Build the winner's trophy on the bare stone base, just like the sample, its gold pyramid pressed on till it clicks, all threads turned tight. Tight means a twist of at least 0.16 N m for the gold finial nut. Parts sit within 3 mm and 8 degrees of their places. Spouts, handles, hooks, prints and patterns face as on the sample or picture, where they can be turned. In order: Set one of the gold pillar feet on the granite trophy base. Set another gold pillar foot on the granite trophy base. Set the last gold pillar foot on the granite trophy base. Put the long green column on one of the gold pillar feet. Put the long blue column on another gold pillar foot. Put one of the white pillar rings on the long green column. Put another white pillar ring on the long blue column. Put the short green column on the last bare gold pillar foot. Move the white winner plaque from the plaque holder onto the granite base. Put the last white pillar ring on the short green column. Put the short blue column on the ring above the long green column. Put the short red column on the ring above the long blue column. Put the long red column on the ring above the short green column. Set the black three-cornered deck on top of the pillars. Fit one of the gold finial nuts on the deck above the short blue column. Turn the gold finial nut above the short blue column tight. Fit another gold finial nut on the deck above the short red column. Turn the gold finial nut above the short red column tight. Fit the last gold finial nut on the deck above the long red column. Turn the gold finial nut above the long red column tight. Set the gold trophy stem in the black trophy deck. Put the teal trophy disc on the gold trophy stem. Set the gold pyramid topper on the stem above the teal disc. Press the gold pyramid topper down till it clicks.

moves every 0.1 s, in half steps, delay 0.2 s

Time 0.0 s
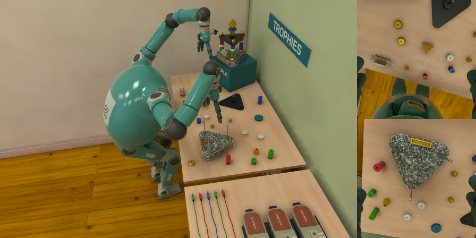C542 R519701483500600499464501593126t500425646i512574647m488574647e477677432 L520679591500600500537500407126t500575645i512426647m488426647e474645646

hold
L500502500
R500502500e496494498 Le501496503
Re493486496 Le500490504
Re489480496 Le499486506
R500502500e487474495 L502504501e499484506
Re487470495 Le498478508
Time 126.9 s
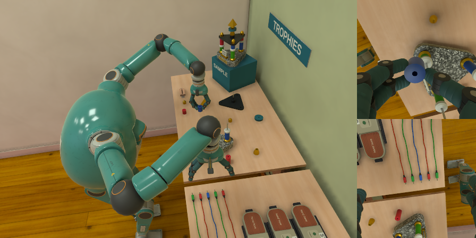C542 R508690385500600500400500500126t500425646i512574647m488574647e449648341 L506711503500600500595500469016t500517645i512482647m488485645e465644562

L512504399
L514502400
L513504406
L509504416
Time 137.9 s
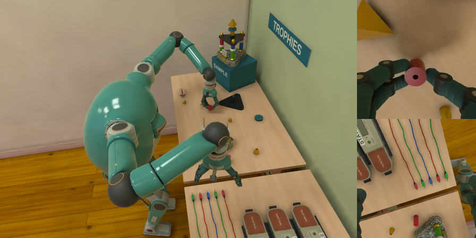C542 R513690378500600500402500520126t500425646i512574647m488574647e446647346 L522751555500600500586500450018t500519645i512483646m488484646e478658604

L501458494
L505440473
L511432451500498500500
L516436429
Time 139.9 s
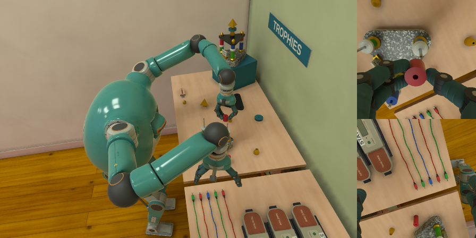C542 R513691377500600500402500520126t500425646i512574647m488574647e446647346 L536711483500600500588501453018t500519645i512483646m488484646e510645552

hold
L505508507
L511514513
L511518513
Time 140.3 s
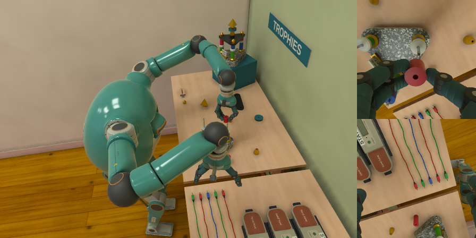C542 R513690377500600500402500520126t500425646i512574647m488574647e446647346 L536711482500600500588500453018t500519645i512483646m488484646e510645552

L508516507
L505514503
L502512501
L500512500
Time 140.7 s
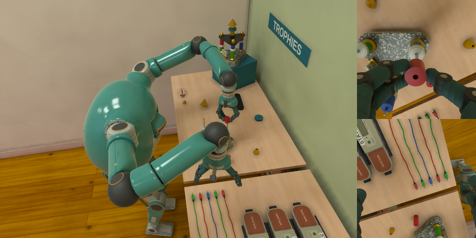C542 R513690378500600500402500520126t500425646i512574647m488574647e446647346 L538715485500600500588500453018t500519645i512483646m488484646e510647553

L500512500
L500510500
L498508499
hold
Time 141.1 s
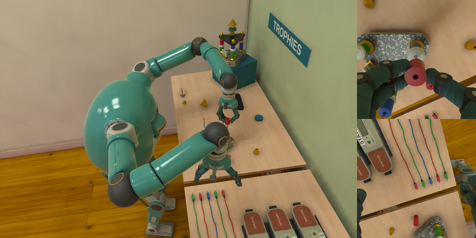C542 R513690377500600500402500520126t500425646i512574647m488574647e446647346 L538718485500600500588500453018t500519645i512483646m488484646e511648553

L500502500
hold
hold
L500512500
L500524500
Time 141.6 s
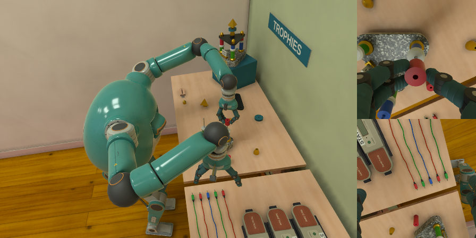C542 R513690377500600500402500520126t500425646i512574647m488574647e446647346 L538719485500600500588500453018t500519645i512483646m488484646e511649553

L499536502
L500540500
L498532499
L498522499
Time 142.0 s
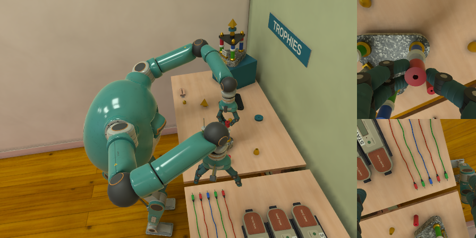C542 R513690377500600500402500520126t500425646i512574647m488574647e446647346 L538724485500600500588500453018t500519645i512483646m488484646e512652553

L500512500
hold
hold
Lt500494499i500505499m500504499
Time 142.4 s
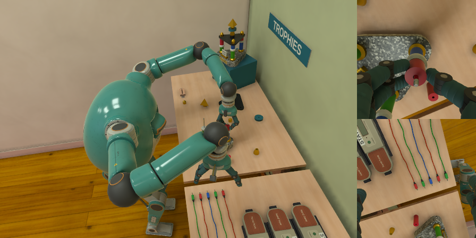C542 R513690377500600500402500520126t500425646i512574647m488574647e446647346 L538729485500600500588500453018t500519645i512483646m488484646e512654552

L500498500t500498500i500502500m500501500
Lt500501500i500499500m500499500
L500498500t500502500i500498500m500498500
L500496500t500503500i500497500m500497500
L500492500t500504500i500496500m500496500
L500478500t500509500i500489500m500489500
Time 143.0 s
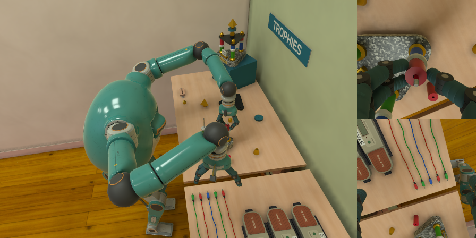C542 R513690377500600500402500520126t500425646i512574647m488574647e446647346 L538728485500600500588500453023t500522645i512481646m488482646e512654553

L500462496500502500500m500490500
L498456470500506500500
L499464440500508500500m500496500
L498492417501510498500t500501500
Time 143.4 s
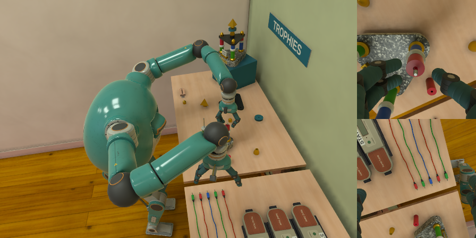C542 R513690378500600500402500520126t500425646i512574647m488574647e446647346 L538721482500600500587500451041t500530645i512471647m488472646e512651551

L495528406501510498500e511516410
L496556411500510500500e508532415
L498572424498510499500e506544423
L499582444498510499500
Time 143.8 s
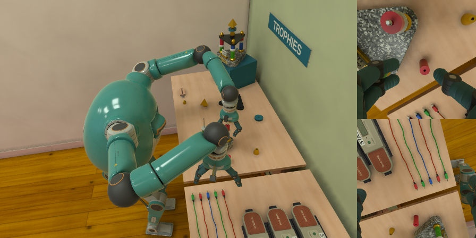C542 R513691377500600500402500520126t500425646i512574647m488574647e446647346 L537725463500600501584500445043t500531645i512470647m488470646e514654532

L498586467500510500500
L497570485498508499500
L498548495
L500524500
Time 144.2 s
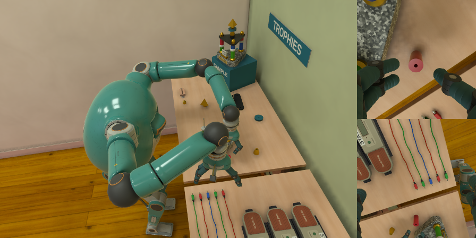C542 R513690377500600500402500520126t500425646i512574647m488574647e446647346 L537743454500600500579500439043t500531645i512470647m488470646e514665523

hold
L500500500500502500500
hold
hold
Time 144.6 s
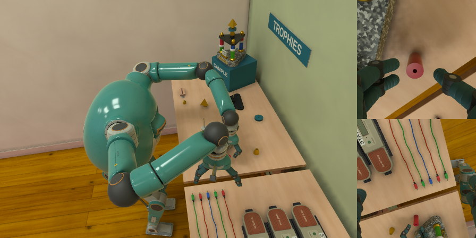C542 R513690377500600500402500520126t500425646i512574647m488574647e446647346 L537746454501600500579499438043t500531645i512470647m488470646e514667523

L495514497t500496500i500504500m500504500
L489528494t500495500i500505500m500505500
L491536495t500495500i500505500
L499532497t500495500i500505500m500505500
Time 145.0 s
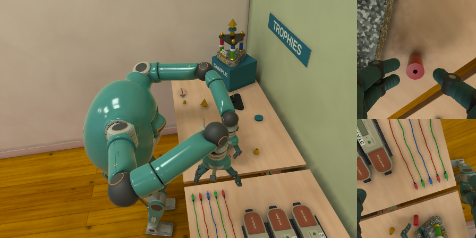C542 R513690377500600500402500520126t500425646i512574647m488574647e446647346 L536749454500600500579500438038t500528645i512473647m488473646e514668522

L500520500t500495500i500505500m500504500
Lt500495500i500505500m500504500
Lt500495500i500505500m500504500
Lt500495500i500505500m500504500
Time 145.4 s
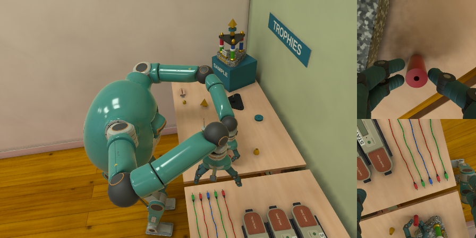C542 R513690377500600500402500520126t500425646i512574647m488574647e446647346 L535753453500600500579499438026t500522645i512479646m488478646e514671521

Lt500495500i500505500m500504500
Lt500501500i500501500m500504500
Li500499500m500505500
Lt500495499i500503499m500501500
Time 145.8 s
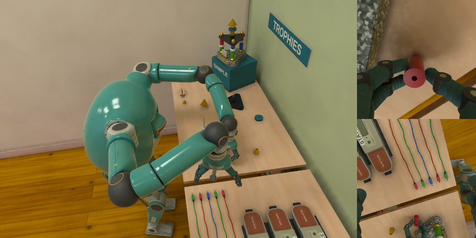C542 R513690377500600500402500520126t500425646i512574647m488574647e446647346 L535753453501600500579499438020t500519646i512482647m488482647e514671521

Lt500489497i500507498m500503499
Lt500491498i500505499m500501499
L500498500t500492497i500507498m500504498
L500480500t500492497i500508498m500506498
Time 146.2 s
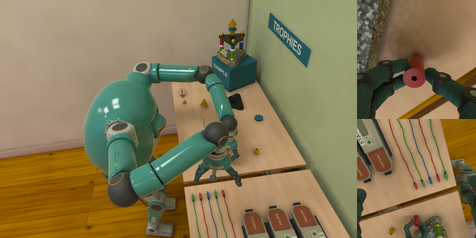C542 R513690377500600500402500520126t500425646i512574647m488574647e446647346 L535753453501600500579499438018t500517646i512482647m488482647e514671521

L499456502t500491497i500509497m500507498
L498428504
L495408509
L489398517
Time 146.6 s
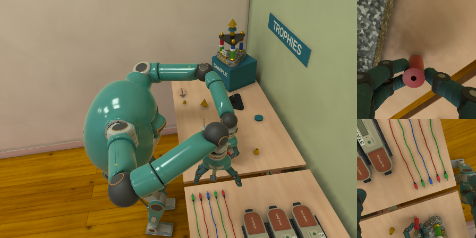C542 R513690377500600500402500520126t500425646i512574647m488574647e446647346 L535744454501600500579499438018t500517646i512482647m488482646e514666523

L481396526
L472404539t500491496
L464414553t500489496i500510497m500508498
L455432566t500488495i500511496m500509497e485446574
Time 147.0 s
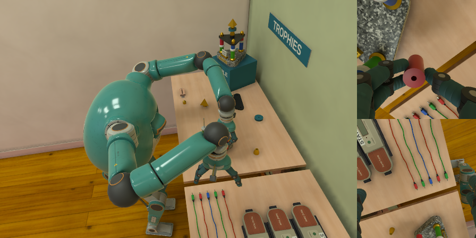C542 R513690377500600500402500520126t500425646i512574647m488574647e446647346 L531722460501600499579499438018t500517646i512482647m488482646e513652532

L446448578e480452582
L440466584t500488495
L437478586
L440484584
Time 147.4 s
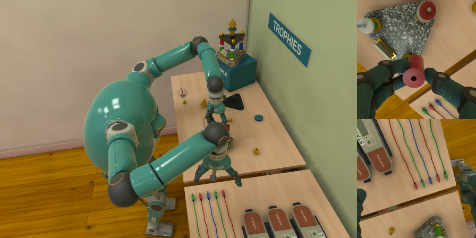C542 R513690377500600500402500520126t500425646i512574647m488574647e446647346 L520710476501600499579499438017t500517645i512482647m488482646e509642550

L447484576
L457488561
L471494541
L485498519
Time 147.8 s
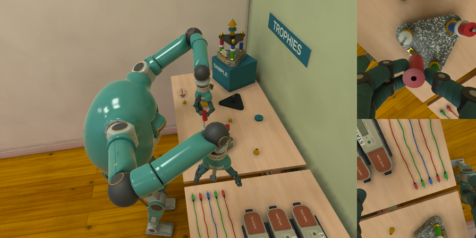C542 R513690378500600500402500520126t500425646i512574647m488574647e446647346 L508707493501600499579499438017t500517645i512482647m488482646e503639567

hold
L500500500
hold
L502500501502500501500
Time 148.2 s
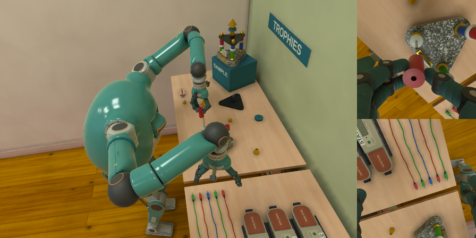C542 R513690377500600500402500520126t500425646i512574647m488574647e446647346 L506706496500600500579499438017t500517645i512482647m488482646e501639570

L510506508504500502500
L516512513504500505500
L516516513504500505500
L511518508503500504500
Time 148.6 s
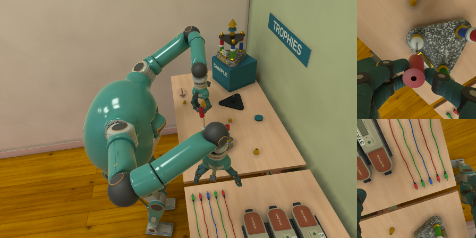C542 R513690377500600500402500520126t500425646i512574647m488574647e446647346 L508707497499600502579502438017t500517645i512482647m488482646e502640570

L505516503
L500512500
L498512499e500498496
L500512500
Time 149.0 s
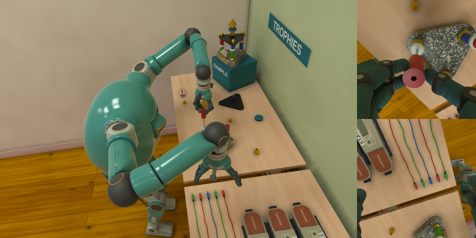C542 R513690377500600500402500520126t500425646i512574647m488574647e446647346 L509711498497600503579504438017t500517645i512482647m488482646e503642570

L500508500
L500508500
hold
hold
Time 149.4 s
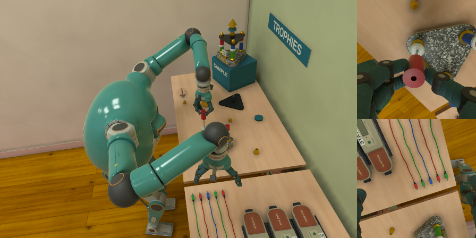C542 R513690377500600500402500520126t500425646i512574647m488574647e446647346 L509713498497600503579504438017t500517645i512482647m488482646e503642570

hold
L500518500
L500538500
L499556502
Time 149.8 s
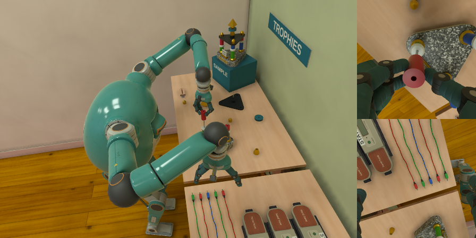C542 R513690377500600500402500520126t500425646i512574647m488574647e446647346 L509715498497600503579504438017t500517645i512483647m488483646e503643569

L500562500
L500554500
L500536500
L500520500
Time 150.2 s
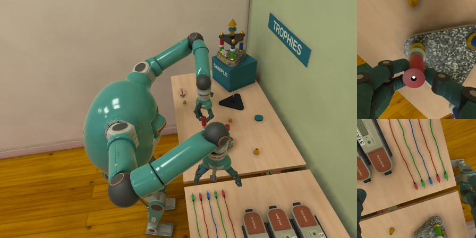C542 R513690377500600500402500520126t500425646i512574647m488574647e446647346 L509727498497600503579504438017t500517645i512483647m488483646e506649568

hold
hold
hold
L500498500t500494498i500506498m500505498
L500496500t500499500i500501500m500501500
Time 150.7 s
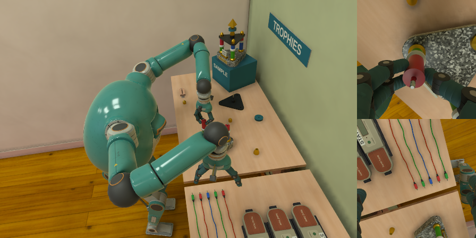C542 R513690377500600500402500520126t500425646i512574647m488574647e446647346 L509730498497600503579504438017t500517645i512483647m488483646e507651568

Lt500501500i500498500m500498500
L500498500t500502500i500497500m500497500
L500498500t500503500i500496500m500496500
L500494500t500509500i500492500m500492500
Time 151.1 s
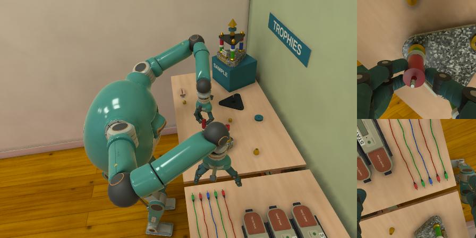C542 R513690377500600500402500520126t500425646i512574647m488574647e446647346 L509729498497600503579504438021t500519646i512480647m488480647e507651568

L501478503t500516500i500485500m500485500
L504462509500498500500t500516500i500485500m500485500e487476511
L520456534e476474532
L538462560500496500500e466484554
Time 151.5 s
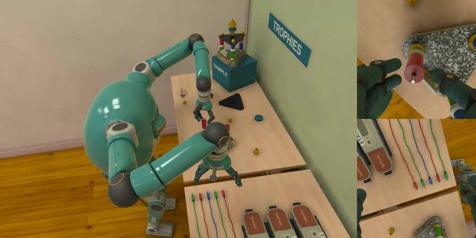C542 R513690377500600500402500520126t500425646i512574647m488574647e446647346 L510724499497600503579504439048t500533646i512467647m488468647e505648569

L548484579500494500500e462502566
L555502587e462508561
L556518590501496498500
L556524590499494497500
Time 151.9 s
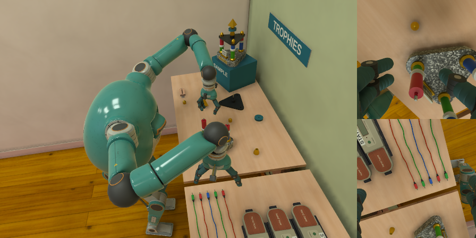C542 R513690378500600500402500520126t500425646i512574647m488574647e446647346 L520720515497600502581504441058t500538646i512463647m488463647e497647582

L556528590498494499500
L556526590500496500500
L554526589501496498500
L554526589499494497500
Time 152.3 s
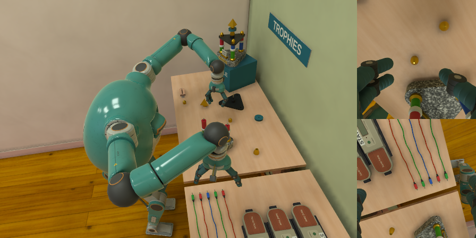C542 R513690378500600500402500520126t500425646i512574647m488574647e446647346 L532726534498600501583503444058t500538646i512463647m488463647e491651592

L554526589499494497500e487510516
L556526590501496498500
L557526588501496498500
L555526587499494497500
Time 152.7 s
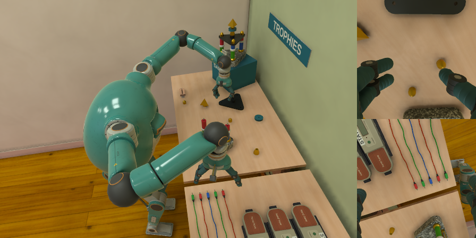C542 R513690378500600500402500520126t500425646i512574647m488574647e446647346 L545731554499600501585502448058t500538646i512463647m488463647e488654596

L551524582
L547522576501496498500
L536518559
L524512539501498498500
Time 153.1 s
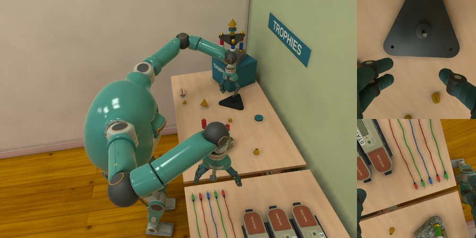C542 R513690378500600500402500520126t500425646i512574647m488574647e446647346 L557737573499600500587500451058t500538646i512463647m488463647e489659596

L512504520
hold
L500500500
hold
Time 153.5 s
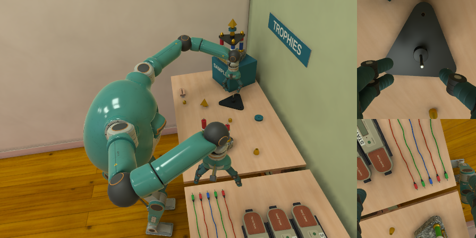C542 R513690377500600500402500520126t500425646i512574647m488574647e446647346 L560738578500600500587500451058t500538646i512463647m488463647e490661596

L503502499t500496500i500504500m500504500
L506512497t500495500i500505500m500505500
L510526494t500495500i500505500m500505500
L509544496t500494500i500505500m500505500
L505556498t500494500i500506500m500505500e516520488
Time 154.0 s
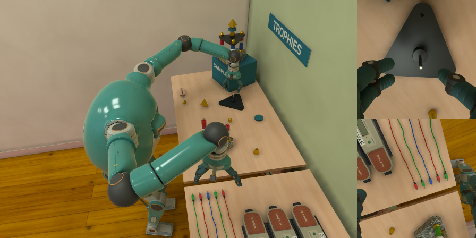C542 R513690377500600500402500520126t500425646i512574647m488574647e446647346 L561740577500600500587500451051t500534646i512466647m488466647e492663595

L503558499500502500500t500494500i500506500m500505500
L500556500t500494500i500506500m500505500
L497548501t500494500i500506500m500505500
L498534499t500494500i500506500m500505500
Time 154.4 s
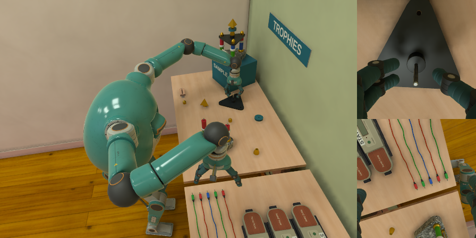C542 R513690377500600500402500520126t500425646i512574647m488574647e446647346 L562752577500600500587500451038t500528646i512472647m488472647e494668592

L500518500t500494500i500506500m500505500
Lt500494500i500506500m500505500
Lt500500499i500506500m500505500
Li500501500m500505500
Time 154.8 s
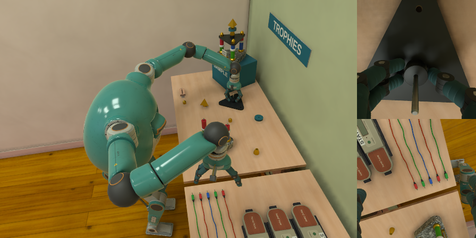C542 R513690377500600500402500520126t500425646i512574647m488574647e446647346 L562758577500600500587500451025t500521646i512479647m488477647e495670592

Lt500498499i500502499m500501500
Lt500486496i500509497m500506498
Lt500477491i500516494m500513495
Lt500475490i500519493m500516494
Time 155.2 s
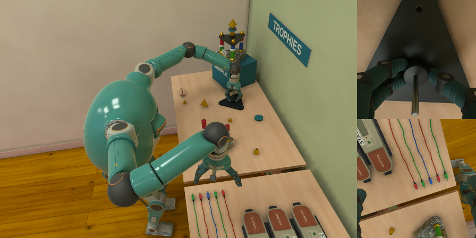C542 R513690377500600500402500520126t500425646i512574647m488574647e446647346 L562758577500600500587500451022t500520645i512481647m488481647e495670592

Lt500481492i500516494m500513495
hold
Lm500514495
L500496500
L501480498500502500500
L499456497500504500500t500480492i500517494
L495430488498510499500t500478490i500520492m500517493
